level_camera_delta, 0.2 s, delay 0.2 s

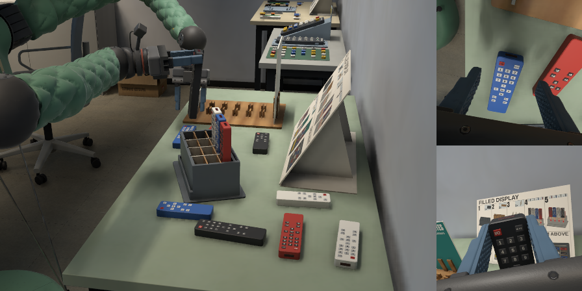R -56 310 1291, 98 -5 17, 17 3 -99, 42. L -90 538 1569, -5 97 -25, 98 0 -17, 68. Base. Camera 617, 0 39 92, 100 0 0

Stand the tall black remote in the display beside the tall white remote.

R535537514500497486490 L499500500 B500500500
